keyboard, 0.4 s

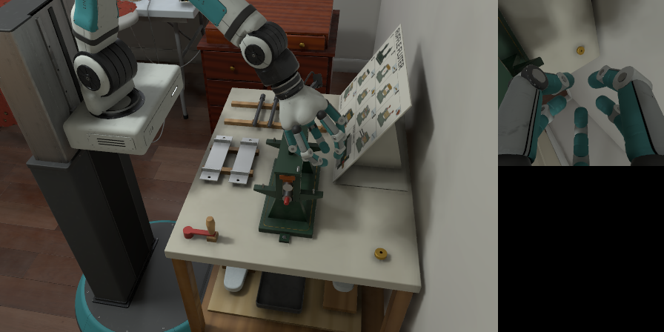R 132 592 692, 49 84 -25, 5 -31 -95, 38, tips 0 -27 147, 26 -8 147, 16 22 147, -15 21 146, -26 -8 147. Base. Camera 835, -3 67 74, 100 5 0

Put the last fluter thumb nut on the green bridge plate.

> d32 f88 s30 k4 q27 j19 x1
